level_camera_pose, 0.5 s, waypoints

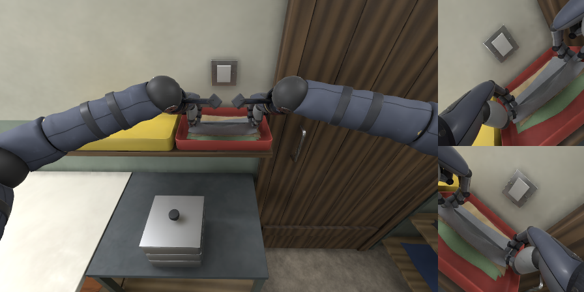R 111 337 518, -4 97 25, -13 -25 96, 1, tips 16 42 123, 23 58 125, 6 57 124, -10 43 56, -22 42 51. L -76 336 520, 3 97 25, -15 26 -96, 0, tips 16 -42 122, 23 -57 125, 6 -56 124, -10 -43 56, -22 -42 51. Base. Head 0 40. Camera 722, 0 64 77, 100 0 0
R528584380496597525487475596001t500500500i500500500m500500500r500500500l500500500 L481584380503597525485526404000t500500500i500500500m500500500r500500500l500500500 B500500500 E500500

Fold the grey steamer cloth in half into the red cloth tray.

R528587377496597526487474596000t500508497i500496498m500495498 L481587378503597525486525404000t501492497i499506498m499503499r500501501l501501501 B501500500 E501500
